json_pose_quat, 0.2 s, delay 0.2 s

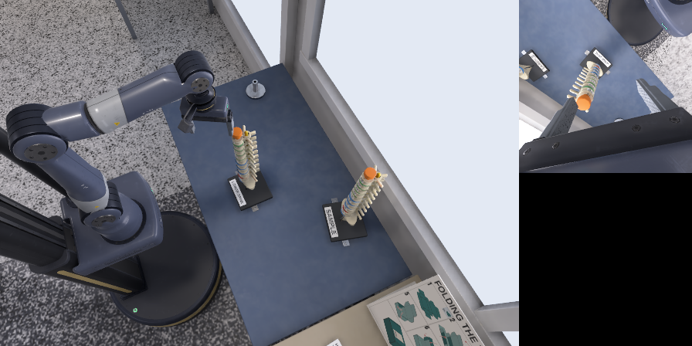R 439 1 504, 0 0 -100, -87 49 0, 95. Base. Camera 382 -516 1287, 14 40 -91, 92 -40 -3
{"arm": {"position": [0.439, 0.001, 0.504], "rotation": [0.001, 0.507, -0.862, 0.002], "gripper": 0.095}, "base": [0.000, 0.000, 0.000]}

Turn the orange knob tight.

{"arm": {"position": [0.397, 0.001, 0.508], "rotation": [0.002, 0.507, -0.862, 0.001], "gripper": 0.110}}
